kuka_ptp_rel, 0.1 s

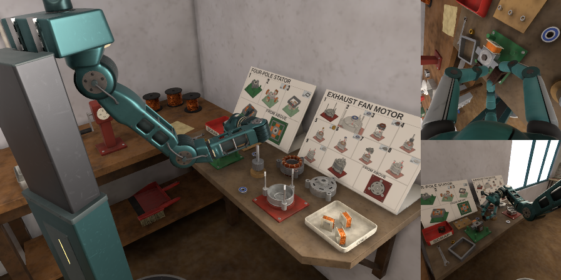R joints 44 29 74 86 -110 101, 497 -137 113, 29 60 -75, -32 -68 -66, 29, tips 0 -14 147, 23 13 152, -24 14 152. Torso joints 680. Base. Camera -423 -743 732, 70 53 -49, 56 -82 -9

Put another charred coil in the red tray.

PTP_REL {A1 -2.31, A2 -0.12, A3 1.87, A4 -1.44, A5 3.66, A6 2.26}
GRIP(14.6)
SET_middle({middle_x -1.1, middle_y 1.0, middle_z 1.0})
